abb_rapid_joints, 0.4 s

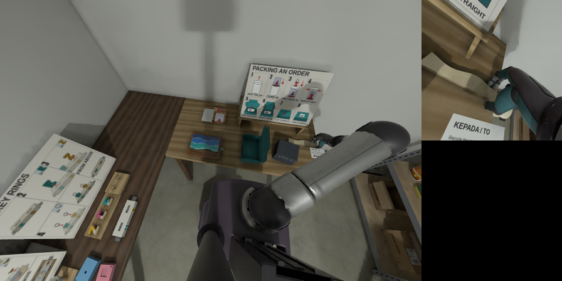R joints 51 71 2 68 54 26 -90, 526 -427 818, -6 1 -100, 99 -12 -6, 35, tips 15 22 124, 23 72 125, 6 72 125, -10 40 65, -22 40 58. Torso joints 765. Base. Camera 6 163 1632, 47 9 -88, 18 -98 0
MoveAbsJ [50.8,70.7,1.9,68.1,54.0,25.6,-90.0], vmax, fine, tool0;
g_MoveTo 34.9;
Set_thumb [14.5,22.1,123.8];
Set_index [23.5,72.1,125.3];
Set_middle [6.4,71.7,124.8];
Set_ring [-9.7,40.4,65.4];
Set_little [-21.7,39.9,58.1];
Set_torso [765.3];
Set_base [0.0,0.0,0.0];

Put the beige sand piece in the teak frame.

MoveAbsJ [49.7,67.8,0.8,69.4,53.0,27.0,-87.9], vmax, fine, tool0;
g_MoveTo 57.7;
Set_thumb [14.6,10.1,123.8];
Set_index [23.5,83.1,125.3];
Set_middle [6.4,83.8,124.8];
Set_ring [-9.7,40.4,65.8];
Set_little [-20.9,38.9,59.7];
